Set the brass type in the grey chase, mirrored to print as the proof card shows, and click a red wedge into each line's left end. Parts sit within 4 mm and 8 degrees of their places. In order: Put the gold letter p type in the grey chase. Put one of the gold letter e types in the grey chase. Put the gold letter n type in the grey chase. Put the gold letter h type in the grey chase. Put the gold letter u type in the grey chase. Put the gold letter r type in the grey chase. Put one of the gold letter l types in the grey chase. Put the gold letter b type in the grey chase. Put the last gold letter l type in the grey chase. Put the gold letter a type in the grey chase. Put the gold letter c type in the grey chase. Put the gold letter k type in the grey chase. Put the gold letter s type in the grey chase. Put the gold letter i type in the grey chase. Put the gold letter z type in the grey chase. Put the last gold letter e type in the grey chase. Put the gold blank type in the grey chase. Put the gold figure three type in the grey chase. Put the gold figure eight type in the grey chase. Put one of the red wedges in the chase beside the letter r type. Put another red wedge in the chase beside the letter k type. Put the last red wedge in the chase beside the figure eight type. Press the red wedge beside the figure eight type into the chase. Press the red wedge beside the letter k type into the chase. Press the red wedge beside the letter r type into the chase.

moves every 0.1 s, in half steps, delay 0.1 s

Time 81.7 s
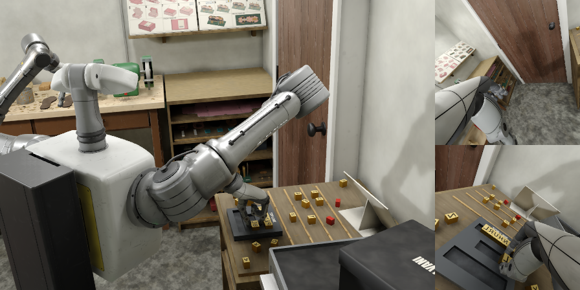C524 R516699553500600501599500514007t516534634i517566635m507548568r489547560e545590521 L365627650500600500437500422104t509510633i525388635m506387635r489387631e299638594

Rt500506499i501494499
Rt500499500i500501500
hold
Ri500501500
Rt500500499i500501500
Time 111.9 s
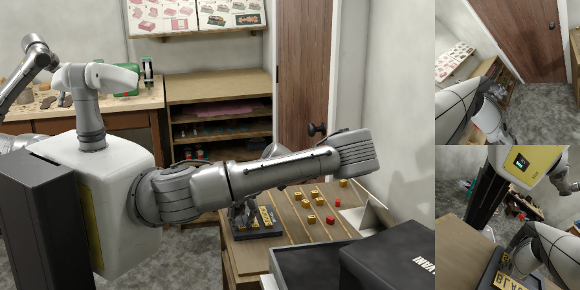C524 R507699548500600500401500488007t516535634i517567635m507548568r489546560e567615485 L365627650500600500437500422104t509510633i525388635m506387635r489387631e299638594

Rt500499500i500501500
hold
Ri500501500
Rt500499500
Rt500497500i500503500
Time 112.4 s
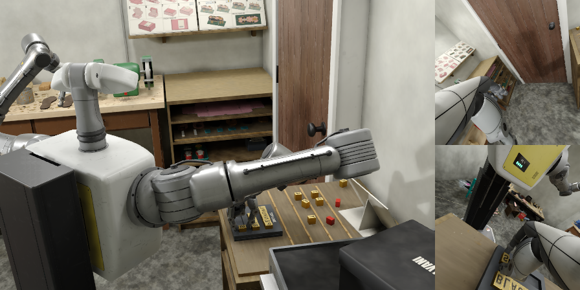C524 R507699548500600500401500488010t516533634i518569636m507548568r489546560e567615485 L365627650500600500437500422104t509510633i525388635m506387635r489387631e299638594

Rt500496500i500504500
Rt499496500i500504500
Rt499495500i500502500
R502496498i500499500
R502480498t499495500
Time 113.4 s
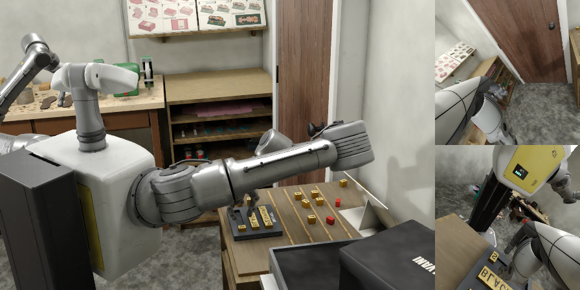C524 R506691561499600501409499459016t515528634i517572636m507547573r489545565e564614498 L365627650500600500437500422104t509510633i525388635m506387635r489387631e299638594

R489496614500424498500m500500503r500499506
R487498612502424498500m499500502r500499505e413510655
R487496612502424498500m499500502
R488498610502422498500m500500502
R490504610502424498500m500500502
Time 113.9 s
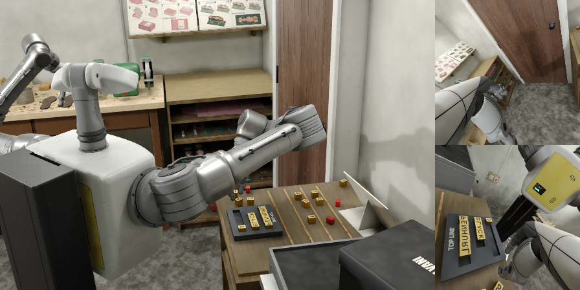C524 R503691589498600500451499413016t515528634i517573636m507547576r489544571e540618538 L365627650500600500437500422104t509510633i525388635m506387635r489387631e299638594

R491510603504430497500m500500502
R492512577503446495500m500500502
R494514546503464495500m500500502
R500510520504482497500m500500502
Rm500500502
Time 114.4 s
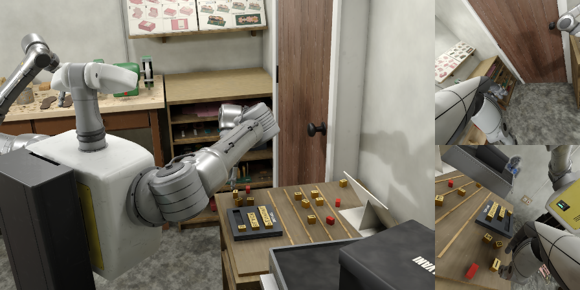C524 R501694607499600500492500400016t515528634i517573636m507547579r489544571e518623555 L365627650500600500437500422104t509510633i525388635m506387635r489387631e299638594

R502500498r500500501
hold
R500502498
R504520499500498498500
R508538499
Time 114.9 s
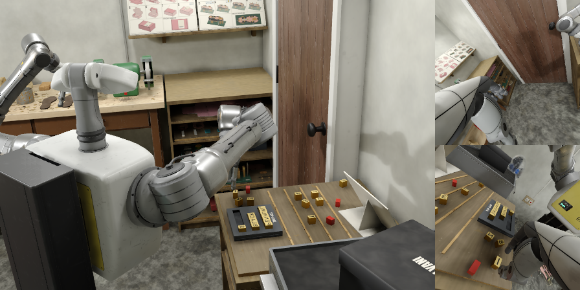C524 R502697608500600500493500400016t515528634i517573636m507547580r489544572e517624555 L365627650500600500437500422104t509510633i525388635m506387635r489387631e299638594

R507536497500498500500
R504522497i500498500
R501510496t501504501i500495500
Ri500495500
R499498496t501504500i500494500
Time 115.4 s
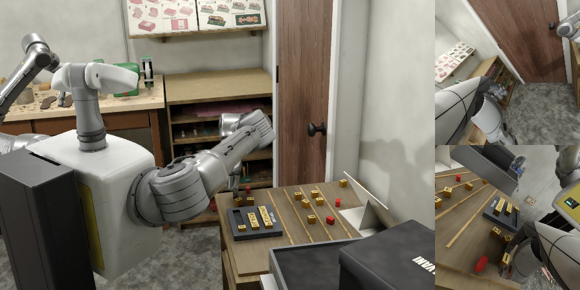C524 R503702608500600500494500400011t515531635i517569636m507547580r489544572e517628555 L365627650500600500437500422104t509510633i525388635m506387635r489387631e299638594

Rt501505500i500494500
Rt500501500i500498500
Rt501509498i501492497m500500499r500500499
Rt502517495i503484494m500500496r500500497
R501494496t502523492i504479492
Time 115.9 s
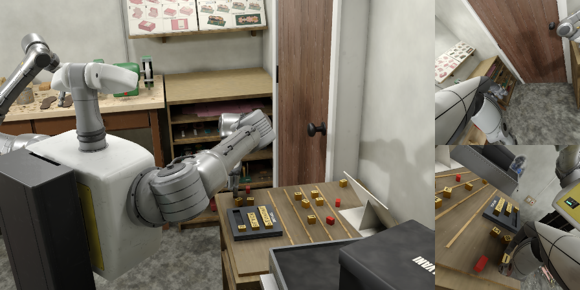C524 R503702608500600500494500400007t516533634i517566635m507547578r489544570e517628555 L365627650500600500437500422104t509510633i525388635m506387635r489387631e299638594

R499474496t502522492m500500496r500500497
R499452494500498500500t502522493i503478492m500500497r500500497
R502446479500484500500t502521493m500500497r500500497
R503450461498466498500t502521493m500500497r500500497e512432488
R503462438494444499500t502522493m500500497r500501497e509416484
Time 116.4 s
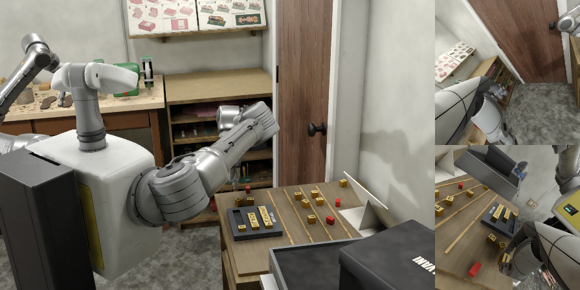C524 R503692604501600500506500400007t516534634i517566636m507547573r489544566e520617553 L365627650500600500437500422104t509510633i525388635m506387635r489387631e299638594

R503476420491428498500t502522493m500500497r500501497
R505488409491420498500t502522493m500500497r500501497
R505496409491418496500t502522493m500500497r500501497
R505498409491418494500t502522493m500501497
R503498410491418494500t502522493r500501498
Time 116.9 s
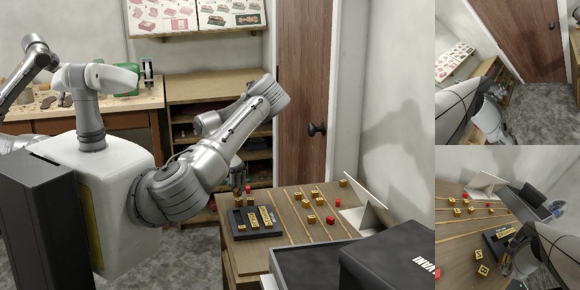C524 R504689579507600495576491436007t516534634i517566636m507548568r489546561e526597545 L365627650500600500437500422104t509510633i525388635m506387635r489387631e299638594

R501498410493418493500t502522493
R503500410495420493500t502522493
R503504410497422493500t502522493
R502508414497426493500t502522493e497468484
R502512435497444493500t502522493e491482498
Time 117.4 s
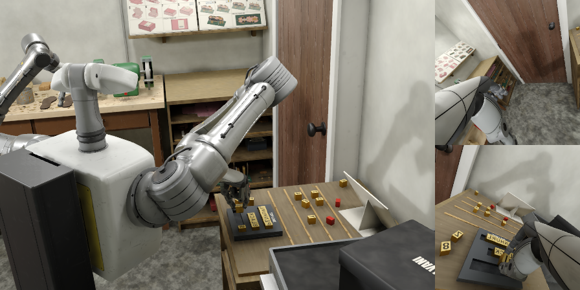C524 R505690558515599501599485497007t516534634i517566636m507548568r489546560e528586537 L365627650500600500437500422104t509510633i525388635m506387635r489387631e299638594

R500514459499464496500t502522493e494496503
R500510480500482498500t502522493
Rt502522493
Rt502522493
Rt502522493
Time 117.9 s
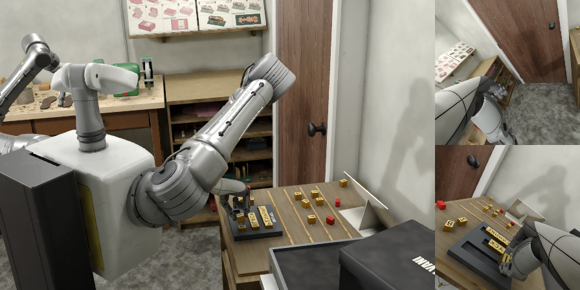C524 R506692553517598503597482514007t516534634i517566636m507548568r489546560e527585538 L365627650500600500437500422104t509510633i525388635m506387635r489387631e299638594

R499500496t502522493
R501512494500504500500t502522493
R500522492500506500500t502522493
R500522492t502522493
R501514496500502500500t502522493
R497508496t502522493
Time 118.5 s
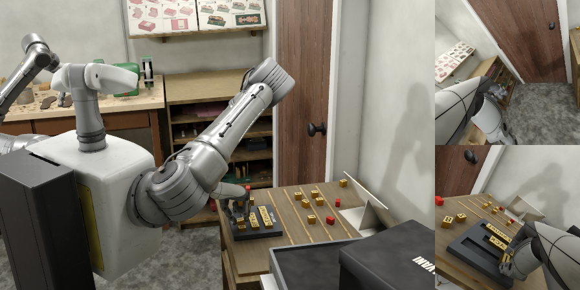C524 R506697552517598502598482511007t516534634i517566636m507548568r489546560e527590540 L365627650500600500437500422104t509510633i525388635m506387635r489387631e299638594

R495502497500500502500t502522493
R501502496500500510500t502522493
R507506495499500518500t502522492
R509508494498500523500t502521492
R509506496496500521500t502521492
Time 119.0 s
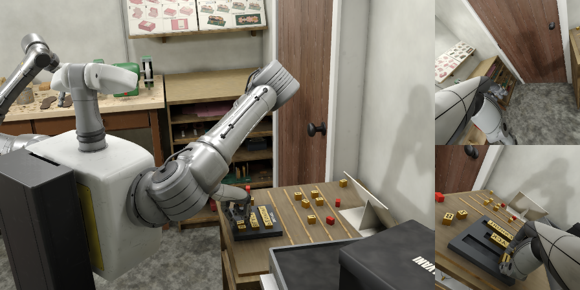C524 R506698552508600501599491511007t516534634i517566636m507548568r489546560e534590535 L365627650500600500437500422104t509510633i525388635m506387635r489387631e299638594

R507502497498500513500t502521493
Rt502521493
R499500496500500502500t502522493
Rt502522493
Rt501517495i502484494
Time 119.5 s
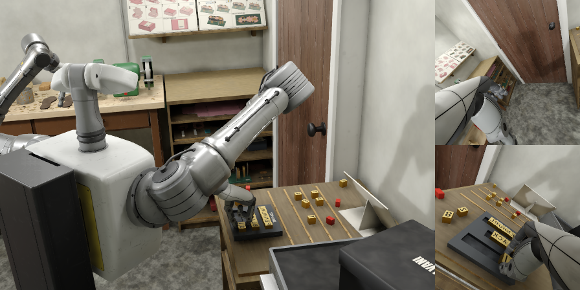C524 R506699552500600500599500511007t516534634i517566636m507548568r489546560e538590530 L365627650500600500437500422104t509510633i525388635m506387635r489387631e299638594

Rt501506499i501494499
Rt500500499i500501500
Rt500500499
Rt500500499i500501500
Rt500499500i500501500
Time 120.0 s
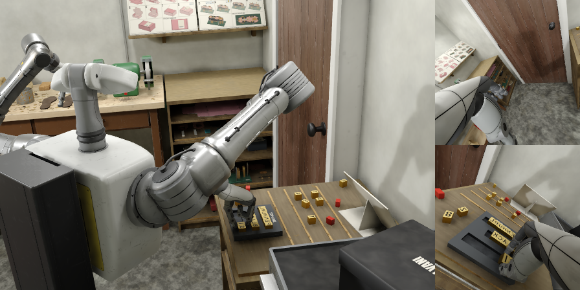C524 R506699552500600500599500511010t515531634i517567636m507548568r489546560e538590530 L365627650500600500437500422104t509510633i525388635m506387635r489387631e299638594

R501498496t500498500i500503500
R501482496i499503500
R502464500500498500500
R503464514500486500500t500501500m500500502r500499504
R506472531500470500500m500499508r500497506
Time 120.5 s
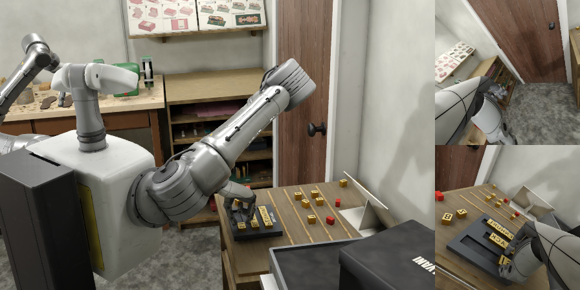C524 R507694553500600500599500516013t515530634i516570636m507548568r489546561e538585527 L365627650500600500437500422104t509510633i525388635m506387635r489387631e299638594

R514482554500450500500m500500506r500498508e505474473
R520490572500434500500m500500504r500499506e512478467
R519494578500428500500m500498504r500500505e520488464
R519496580502426502500m499498505e524494463
R521498579502426502500r500500502
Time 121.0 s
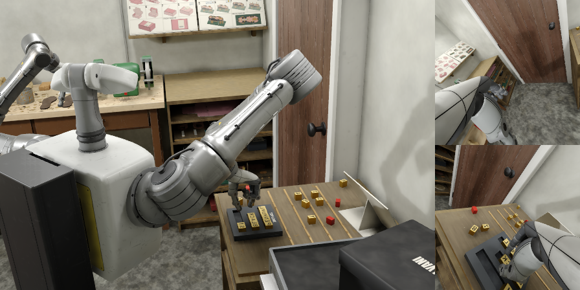C524 R511691572500600499574501567011t515531634i516570636m507546577r489544570e542580518 L365627650500600500437500422104t509510633i525388635m506387635r489387631e299638594

R521498577502426502500
R520502576502426502500m500501502e515506481
R518506572502432502500e502504500
R515508556504448501500e496506511
R509508537504466501500m500501501
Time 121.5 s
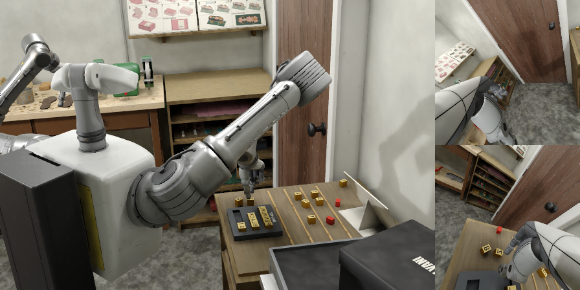C524 R516693591501600499521501598012t515531634i516570636m507546580r489544571e543580516 L365627650500600500437500422104t509510633i525388635m506387635r489387631e299638594

R505504515502484502500
hold
hold
R499500496502500500500
R500500498
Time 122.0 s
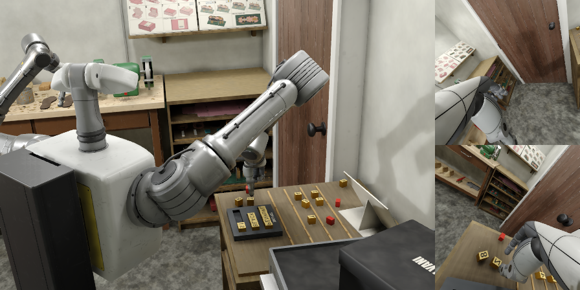C524 R516693594500600500514500599012t515531634i516570636m507547580r489544571e543581516 L365627650500600500437500422104t509510633i525388635m506387635r489387631e299638594

hold
R500500498
R495510497
R491520498
R494530499
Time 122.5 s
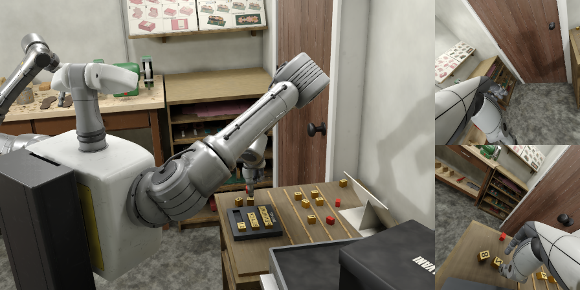C524 R515697594500600500513500599012t515531634i516570636m507547580r489544571e544583517 L365627650500600500437500422104t509510633i525388635m506387635r489387631e299638594

R498534498
R499530496500500502500
R499522496i500497500
Rt501504501i501494500
R500502498i501494500
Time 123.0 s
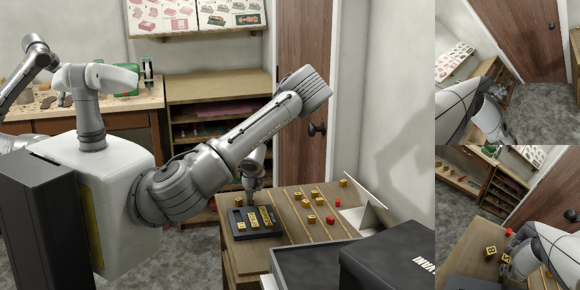C524 R515703594500600500513500599008t516532634i517567636m507547580r489544571e546589519 L365627650500600500437500422104t509510633i525388635m506387635r489387631e299638594

Rt501504500i501493499
Rt501506500i500494500
Rt500503499i500498499
Rt501511497i501491497m500500498r500500499
Rt502518494i503484493m500500496r500500497
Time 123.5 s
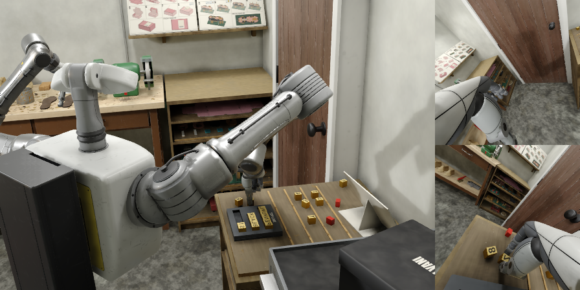C524 R515703594500600500513500599004t516536634i517563636m507547580r489544571e546590519 L365627650500600500437500422104t509510633i525388635m506387635r489387631e299638594

R499494496t502522492i504479491
R499468496t502521492m500500497r500500497
R503444495500502500500t502522492i503479491m500500497r500500497
R519440492500512500500t502521492m500500497r500500497
R537454489500526500500t502521493m500500497r500500497
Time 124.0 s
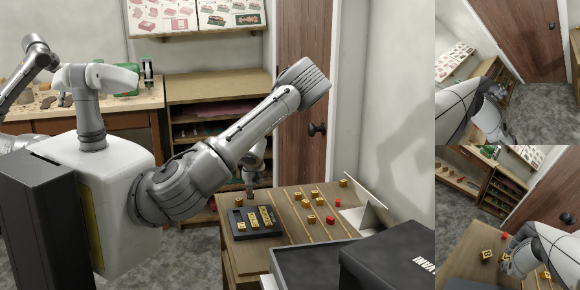C524 R518693593500600500520500598003t516536634i517562635m507547574r489544566e544582516 L364627650500600500437500422104t509510633i525388635m506387635r489387631e299638594

R562470484500546500500t502521493m500500497r500501497e502482477
R584484480500560500500t502521493m500500497r500501497e506494480
R590500479500564500500t502522492i504479492m500500497r500501497e510506490
R583518478500562498500t502522492m500500497
R564530484500548498500t502522492m500500497r500501498
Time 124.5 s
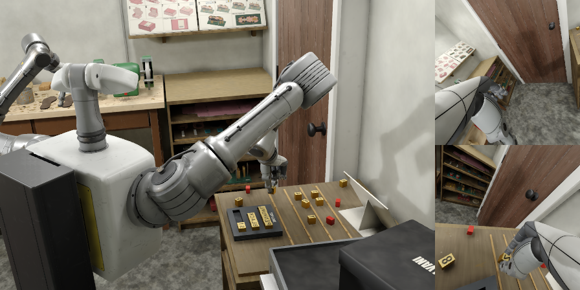C524 R537692589499600500564500577003t516536634i519562636m507548570r489545561e547581511 L365627650500600500437500422104t509510633i525388635m506387635r489387631e299638594

R541538490500530498500t502521492m500501498
R519542494500514498500t502521492m500501498r500501499
R505542495t502521492
R499528496t502521493
R499514496t502521493
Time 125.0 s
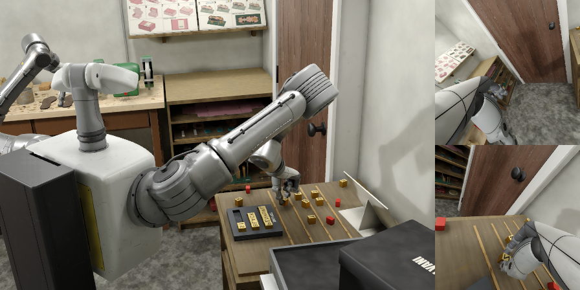C524 R543702588500600500574500568003t516537634i519563636m507549567r489546560e549589515 L365627650500600500437500422104t509510633i525388635m506387635r489387631e299638594

R500504498t502521493
Rt502521493
Rt503521493i502479491
Rt503521493
Rt502516495i501483493
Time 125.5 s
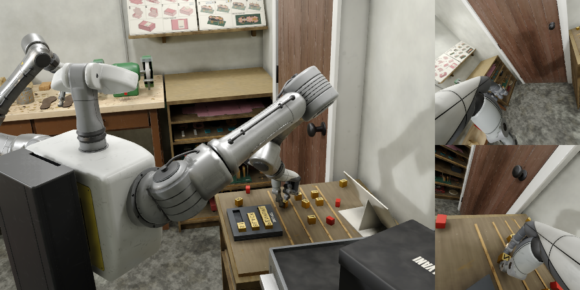C524 R542703588500600500574500568003t516537634i522562636m507549567r489546560e549589516 L365627650500600500437500422104t509510633i525388635m506387635r489387631e299638594

Rt500505499i497494498
Rt500499500i498501500
Ri499501500
Rt500500499i500501500
Rt500500499i500501500
